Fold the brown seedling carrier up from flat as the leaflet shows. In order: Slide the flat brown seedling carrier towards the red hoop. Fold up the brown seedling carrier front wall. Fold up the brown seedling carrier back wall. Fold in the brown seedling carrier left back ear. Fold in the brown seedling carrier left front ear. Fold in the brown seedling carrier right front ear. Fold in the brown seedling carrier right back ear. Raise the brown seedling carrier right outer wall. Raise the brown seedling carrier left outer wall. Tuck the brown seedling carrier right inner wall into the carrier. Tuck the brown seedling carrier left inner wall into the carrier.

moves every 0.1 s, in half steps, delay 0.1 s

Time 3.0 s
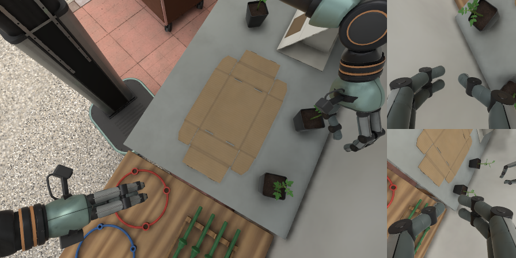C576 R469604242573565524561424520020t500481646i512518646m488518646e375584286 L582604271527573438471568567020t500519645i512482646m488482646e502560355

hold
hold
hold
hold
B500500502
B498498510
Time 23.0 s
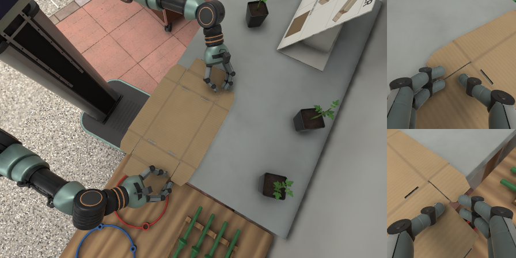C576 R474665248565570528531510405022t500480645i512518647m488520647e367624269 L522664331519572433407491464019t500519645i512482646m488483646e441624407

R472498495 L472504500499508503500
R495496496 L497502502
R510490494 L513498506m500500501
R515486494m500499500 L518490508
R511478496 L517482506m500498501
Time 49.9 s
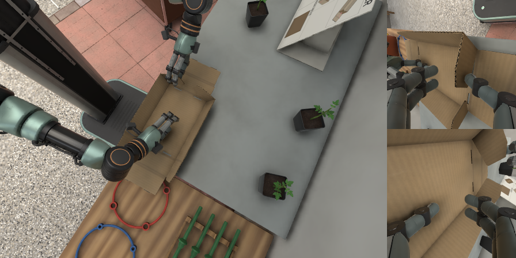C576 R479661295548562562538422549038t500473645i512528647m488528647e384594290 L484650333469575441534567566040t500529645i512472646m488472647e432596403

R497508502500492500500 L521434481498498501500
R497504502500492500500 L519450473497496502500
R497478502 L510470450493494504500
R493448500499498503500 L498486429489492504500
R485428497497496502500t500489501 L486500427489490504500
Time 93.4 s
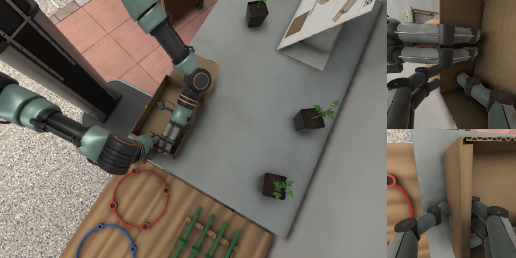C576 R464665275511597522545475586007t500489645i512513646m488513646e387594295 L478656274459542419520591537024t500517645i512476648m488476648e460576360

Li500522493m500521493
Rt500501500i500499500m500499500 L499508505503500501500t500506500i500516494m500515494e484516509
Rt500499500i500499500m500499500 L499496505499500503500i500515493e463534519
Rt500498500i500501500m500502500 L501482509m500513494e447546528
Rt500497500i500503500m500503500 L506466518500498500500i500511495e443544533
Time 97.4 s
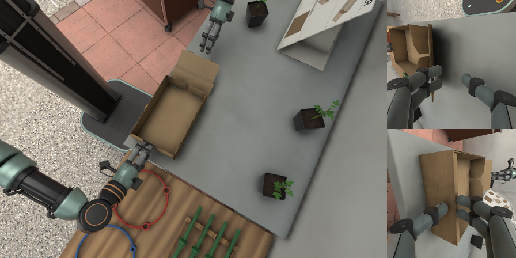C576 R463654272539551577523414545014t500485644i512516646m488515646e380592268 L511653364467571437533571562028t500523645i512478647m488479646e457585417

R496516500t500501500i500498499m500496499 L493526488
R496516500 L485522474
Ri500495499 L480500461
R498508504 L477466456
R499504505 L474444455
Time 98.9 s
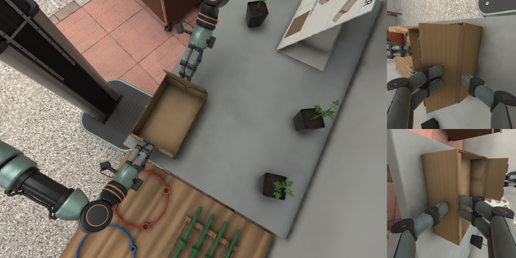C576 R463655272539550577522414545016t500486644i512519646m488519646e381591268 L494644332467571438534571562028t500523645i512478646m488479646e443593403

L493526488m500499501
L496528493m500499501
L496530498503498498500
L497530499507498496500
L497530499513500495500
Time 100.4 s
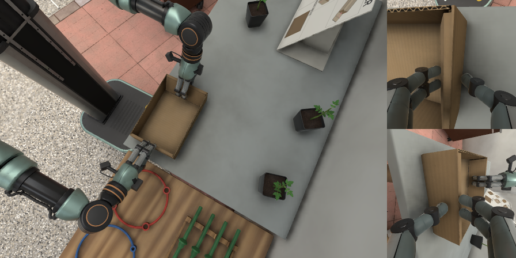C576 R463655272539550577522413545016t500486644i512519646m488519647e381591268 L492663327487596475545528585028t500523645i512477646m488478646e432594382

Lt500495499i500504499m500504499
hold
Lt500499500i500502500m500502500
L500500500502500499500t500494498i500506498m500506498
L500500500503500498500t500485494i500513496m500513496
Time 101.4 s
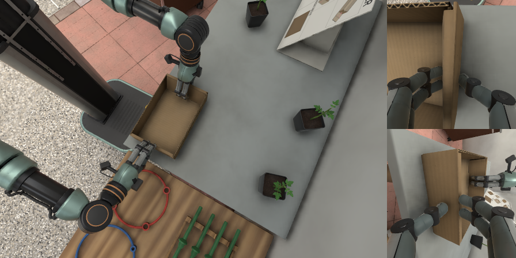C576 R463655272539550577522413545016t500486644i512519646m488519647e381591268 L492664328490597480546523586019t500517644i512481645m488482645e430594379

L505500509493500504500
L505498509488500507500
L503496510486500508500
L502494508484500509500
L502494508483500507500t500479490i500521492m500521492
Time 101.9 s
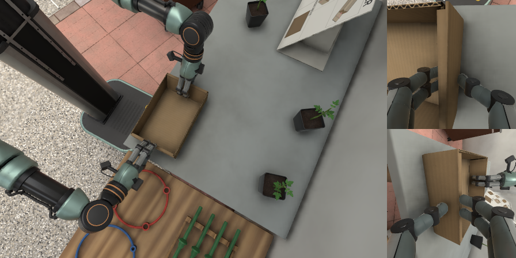C576 R463655272539550577522413545017t500486644i512520647m488519647e381591268 L493663329485595472544532584018t500516643i512480646m488481646e433594383

L504494507483500507500
L503494505484500509500
L503494505486500508500
L502496503489500504500t500483492
L501498502497500499500
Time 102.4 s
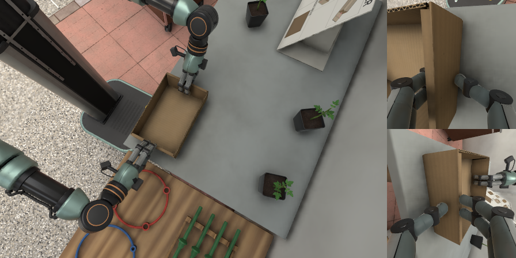C576 R464655272539550577522414545017t500486644i512520647m488519647e381591268 L493662330479590461542545579011t500512642i512484646m488484646e436595389

L497504499512500493500
L495506496525500488500t500482492i500520492m500519492
L497510495529500486500
L498512497523500489500
L497514499516500491500t500479490i500516493
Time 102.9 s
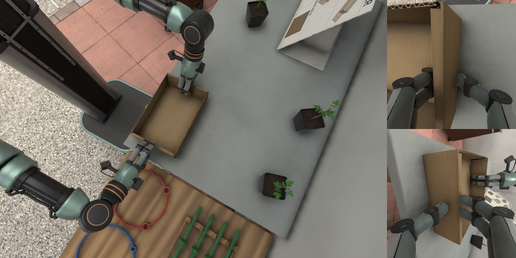C576 R463655272539550577522414545017t500486644i512520647m488519647e381591268 L493664329487596474545529585009t500513643i512487645m488487644e433594384

L497518499510500494500
hold
hold
hold
L498506501
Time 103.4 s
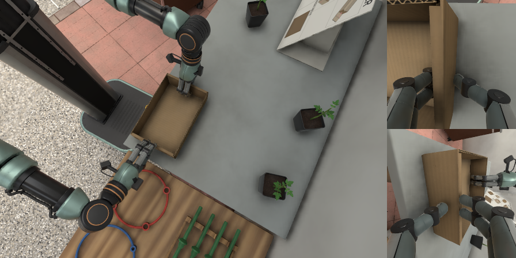C576 R463655272540550577523414545017t500486644i512520647m488519647e382591268 L493665330491598480546522586003t500510642i512489644m488489644e431594380

L499504503t500488495i500511496m500511496
L499502503t500493498i500507498m500507498
Lt500496500i500505499m500505499
L499504503t500498500i500503499m500503499
Lt500500501i500502499m500502499
Lt500501500m500502499
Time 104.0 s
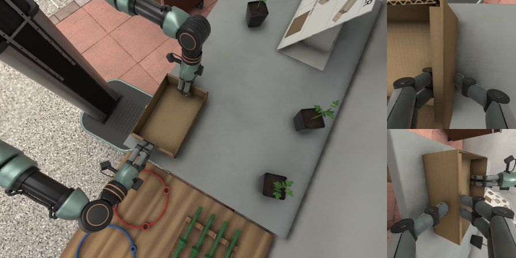C576 R463655272540550577522414545017t500486644i512520647m488519647e381591268 L494665330490598480546522586006t500510643i512487645m488488645e431594380

Lt500502501i500502500m500502500
Lt500500501
R498502504
R499496505
R499482505
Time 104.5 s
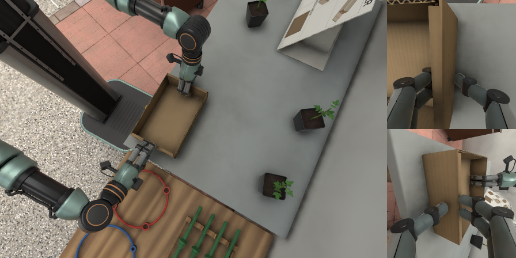C576 R463655272539550577523414545016t500486644i512519647m488518647e381591268 L494665330490598480546522586007t500512644i512487645m488487645e431594380

R497468502 Li500503499
R494454497t500497502i500500501m500501501 Lm500503499
R494444494i500501501m500502501
R495442496
R497448499t500499500
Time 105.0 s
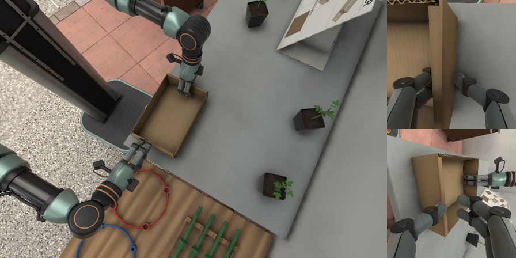C576 R463645272539551576523414546015t500484646i512516647m488515647e376592269 L494665330490598480546522586007t500511645i512487645m488488645e431594380

R499466503
Lm500503500
R499498503
hold
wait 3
R502500503
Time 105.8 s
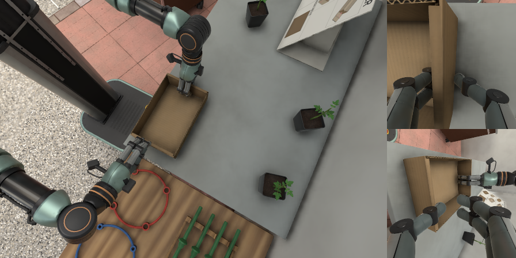C576 R463639272539551577523414545016t500483645i512516647m488515647e374592268 L494665330490598480546522586007t500511645i512487645m488488646e431594380

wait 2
R498498501
hold
R508496514503502498500
R524492537509504495500
R541490562512504493500
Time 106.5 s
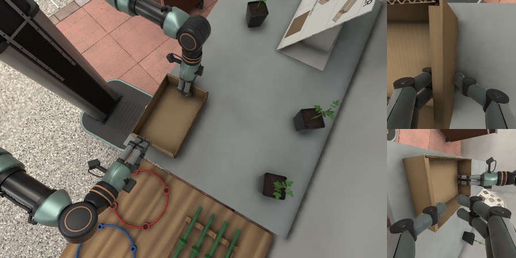C576 R463639272540550577523414545016t500483645i512516647m488515647e374593269 L494665330490598480546522586007t500512645i512487645m488488646e431594380

R551490577512504493500
R561496580509502495500
R563508581507500496500
R567516579505500497500
R565522580505500497500
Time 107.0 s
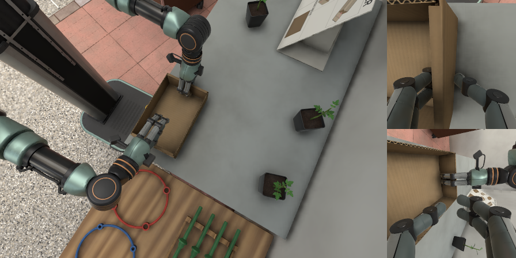C576 R477638290544541580520409536016t500483645i512516647m488515647e384594280 L494665330490598480546522586007t500511645i512487645m488488646e431594380

R568522576505502497500
R565522571505502497500
R560522564503500498500
R554522561
R540522553
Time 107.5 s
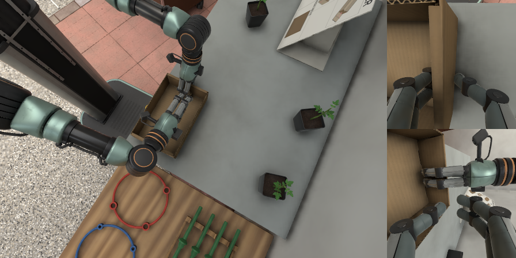C576 R494644310545535582517406531016t500483645i512516647m488515647e401588287 L494665330490598480546522586007t500511645i512487645m488488646e431594380

R530522547
R518520536
R510518522
R503516510 Li500502500m500504498
R499514503
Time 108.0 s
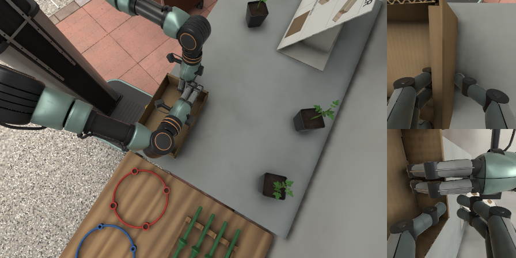C576 R501650320545535582517407531016t500483645i512516647m488515647e414581287 L494665330490598480546522586007t500511645i512487645m488488646e431594380

R498512501497500502500
R497512499495500503500
R497512499493500504500
R496510498493500504500e516484491
R496508498495500503500e507492496
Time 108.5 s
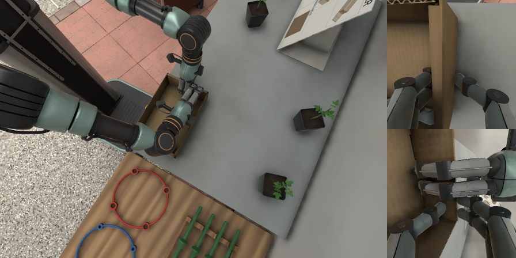C576 R501654320544539581519408534016t500483645i512516647m488516647e420575283 L494665330490598480546522586007t500511645i512487646m488488646e431594380

R494508497497500502500e490510506
R495508499497500502500i500497499e481518511
Ri500495499m500496499e486512508
Ri500493498m500494498e495502503
Ri500492498m500493498e497500502
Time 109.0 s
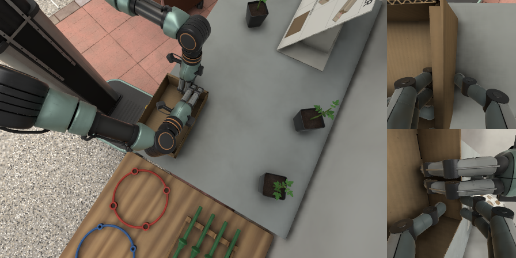C576 R501655320544541580520409536021t500483645i512521648m488521648e419576284 L494665330490598480546522586007t500511645i512487646m488488646e431594380

Ri500491498m500492498e498500501
Ri500491498m500492498e498500501
Ri500490497m500491497e498498501
Ri500490497m500490497e498498501
Ri500489497e498498501
Ri500489497m500490498e498498501
Ri500489497e502496499
Re507492496
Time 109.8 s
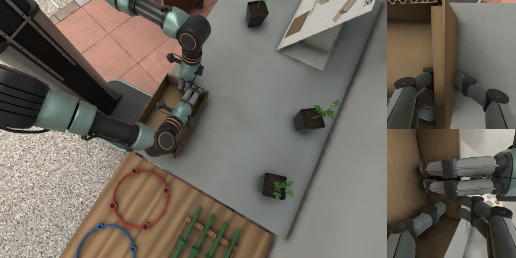C576 R501655320544541580520409536018t500483645i512518647m488518647e419576284 L494665330490598480546522586007t500511645i512487646m488488646e431594380

Rm500491497e510490494
Rm500490497
R496508500i500489497
Re488514507
Rm500490497
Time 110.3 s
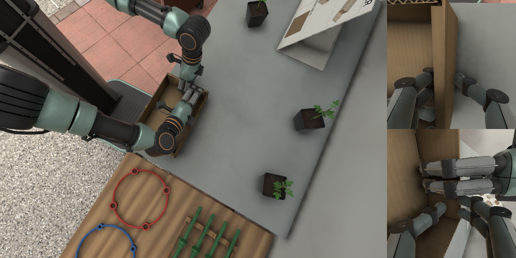C576 R501655320544541580520409536017t500483645i512517647m488517647e421575283 L494665330490598480546522586007t500511645i512487646m488488646e431594380

Re481522511
R497508502
Rm500489496
Ri500488496e490510506
hold
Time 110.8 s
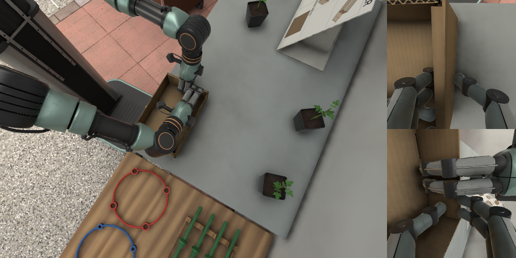C576 R501655320544541580519409536017t500483645i512517647m488517647e418578284 L494665330490598480546522586007t500512645i512487646m488488646e431595380

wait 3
Rm500489496
hold
hold
R496520500495502503500 L497504499499498503500t500499500i500503499m500503499
R495532499491504505500i500488496e530472485 L495506499
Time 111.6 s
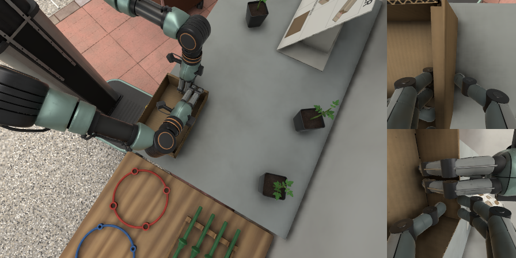C576 R501655320544541580519409536017t500483645i512516647m488516647e417580285 L494665330490598480546522586007t500512645i512487646m488488646e431595380

R494532497e530472485
Ri500483495m500484495 Li500501500
Ri500480494m500481493
R495520496494502506500i500478493m500478492
Ri500476492m500477492 Li500502499m500502499
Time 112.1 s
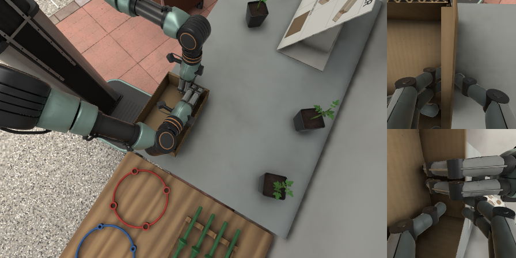C576 R501657320544542579520409537024t500483645i512524648m488524649e421575283 L494665330490598480545522587006t500511645i512488646m488489646e432595380

Ri500475492m500476491
R494518497t500495500i500478492m500479491 Lm500501500
R493510492500502500500t500488500i500486493m500487492 Li500501500
R490502487506502499500i500487493m500488492e484514496 Lt500501500i500499500m500499500
R489496485506502499500i500490494m500491493e461536509 Lt500502500i500498500m500498500
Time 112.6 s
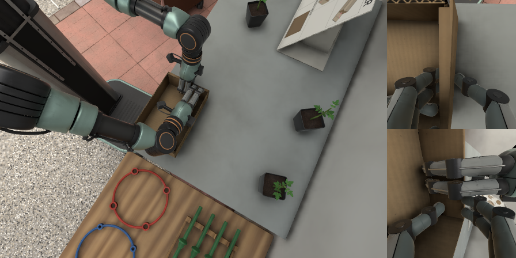C576 R501656320544541580519409536025t500479645i512521647m488521647e422575282 L494665330490598480545522587007t500512645i512488646m488488646e432595380

R489488485i500494496m500494496 Lt500504500i500497499m500497499
R489478488i500509502m500510503 L495502499t500506501i500496500m500496500
R487476489i500514505m500514506 L496502500t500516502i500489500m500489500
R487476489i500514504m500514505 L497500502t500521502i500488501m500488501
R486476485 Lt500523502
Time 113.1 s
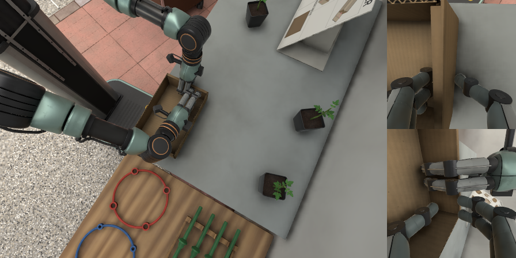C576 R499653316545539581519408533032t500471645i512519644m488520644e410585287 L493665329490597480545522587014t500514643i512483646m488483646e431596380

R475464468i500504501 L499500503t500522502i500494500m500494500
R462452450 L499498503498500501500t500519502i500497500m500497500
R449448432 L500488504493500504500t500516502
R443452426 L499476505488500507500t500512502
R439458422500500500500 L500462504481500511500t500506501
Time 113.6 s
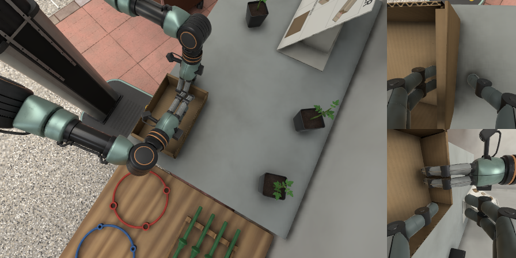C576 R492644306545539580520408534040t500471645i512528647m488528646e397592288 L493663330489597479544524586047t500536645i512472646m488473646e431596381

R437462423 L499452503475500512500t500493500
R434466423498498501500 L501450506470500515500t500488500
R434468423497498502500 L502450508466500517500
R433474421497500502500 L504440511466500517500t500493500
R435478420495500503500 L506430515470500515500
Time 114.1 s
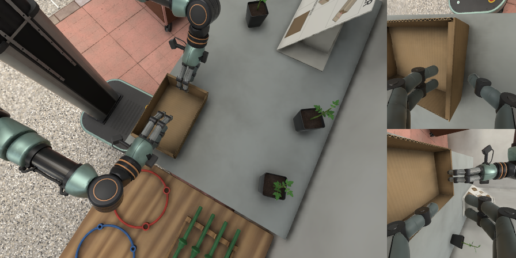C576 R478635288545541580520409535040t500471645i512528647m488528646e382595277 L493654330479590461541544580045t500534646i512472646m488472646e436596392

R436480417490498506500 L511426526474500515500
R437482416482498508500 L519428537478500513500
R435484413478498510500 L528434556481500511500
R442486420478496513500 L533446564483500507500
R453488435478496513500 L533462569489500504500
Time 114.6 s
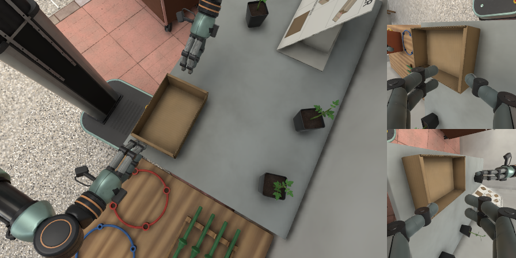C576 R460630264541553574526415546040t500471645i512528647m488528646e368592262 L498634338469574440534567566040t500529646i512472646m488472646e445594408

R466492453481498511500 L531474561493500504500
R480496474488500507500 L518486538495500503500
L505494513
hold
hold
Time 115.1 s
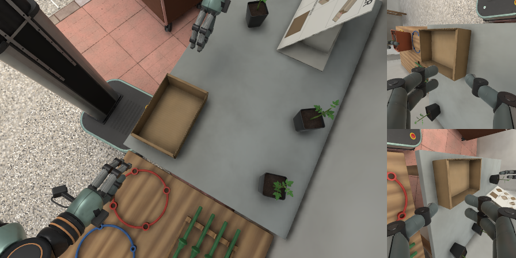C576 R453629253535565567531424558040t500471645i512528647m488528646e363589255 L504628349467569436531572561040t500529646i512472646m488472646e451589421

hold
R498498501 L498498501
hold
hold
hold
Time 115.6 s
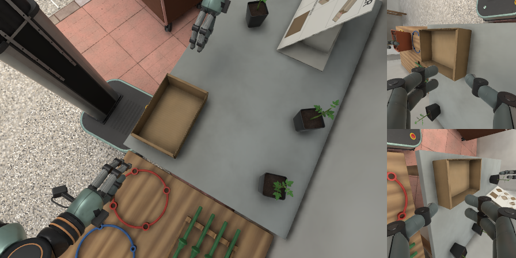C576 R453629253535565567531424557040t500471645i512528647m488528646e363589255 L504628349467569436531572561040t500529646i512472646m488472646e451589420

hold
hold
hold
hold
hold
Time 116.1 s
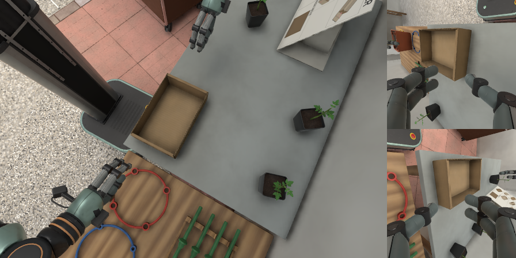C576 R453629253535565567531424557040t500471645i512528647m488528646e363589255 L504628349467569436531572561040t500529646i512472646m488472646e451589420

done
